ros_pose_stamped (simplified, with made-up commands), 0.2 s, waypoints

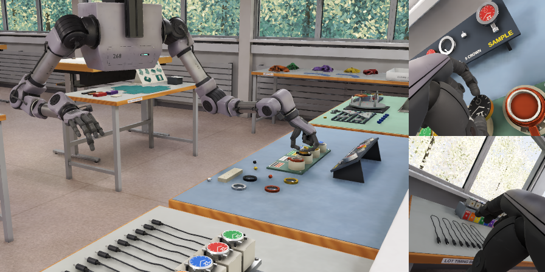R 363 -302 190, 61 13 -78, 79 -16 59, 96, tips 15 -12 123, 26 105 124, 5 106 125, -16 106 122, -40 102 103. L 559 489 65, -1 0 -100, -82 -57 0, 18, tips 15 -23 109, 23 -67 110, 5 -45 63, -12 -42 56, -28 -40 51. Base. Camera 1686 -896 563, -76 60 -24, 62 79 1
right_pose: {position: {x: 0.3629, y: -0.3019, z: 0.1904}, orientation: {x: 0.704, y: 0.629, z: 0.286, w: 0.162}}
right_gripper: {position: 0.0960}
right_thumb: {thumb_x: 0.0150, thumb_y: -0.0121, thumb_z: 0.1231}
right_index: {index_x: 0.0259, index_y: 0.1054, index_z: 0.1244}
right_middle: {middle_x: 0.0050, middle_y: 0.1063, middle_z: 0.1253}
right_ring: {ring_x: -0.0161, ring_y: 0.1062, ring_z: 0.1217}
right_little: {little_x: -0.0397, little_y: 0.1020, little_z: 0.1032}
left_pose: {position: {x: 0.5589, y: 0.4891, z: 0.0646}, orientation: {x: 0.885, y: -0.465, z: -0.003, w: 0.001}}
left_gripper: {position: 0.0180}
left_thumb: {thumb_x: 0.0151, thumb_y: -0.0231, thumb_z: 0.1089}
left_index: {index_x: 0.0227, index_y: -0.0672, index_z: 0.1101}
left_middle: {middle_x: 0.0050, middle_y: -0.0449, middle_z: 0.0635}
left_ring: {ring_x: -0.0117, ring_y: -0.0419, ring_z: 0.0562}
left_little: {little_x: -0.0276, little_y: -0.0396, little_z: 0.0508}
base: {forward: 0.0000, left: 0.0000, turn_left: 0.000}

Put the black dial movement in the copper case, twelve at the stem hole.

right_pose: {position: {x: 0.3634, y: -0.3002, z: 0.1901}, orientation: {x: 0.704, y: 0.629, z: 0.286, w: 0.163}}
right_thumb: {thumb_x: 0.0150, thumb_y: -0.0120, thumb_z: 0.1231}
left_pose: {position: {x: 0.5585, y: 0.4917, z: 0.0662}, orientation: {x: 0.884, y: -0.467, z: -0.002, w: 0.001}}
left_gripper: {position: 0.0026}
left_thumb: {thumb_x: 0.0162, thumb_y: -0.0282, thumb_z: 0.1073}
left_index: {index_x: 0.0217, index_y: -0.0612, index_z: 0.1071}
left_middle: {middle_x: 0.0050, middle_y: -0.0449, middle_z: 0.0634}
left_ring: {ring_x: -0.0116, ring_y: -0.0420, ring_z: 0.0562}
left_little: {little_x: -0.0276, little_y: -0.0406, little_z: 0.0508}
base: {forward: -0.0118, left: -0.0252, turn_left: -0.052}
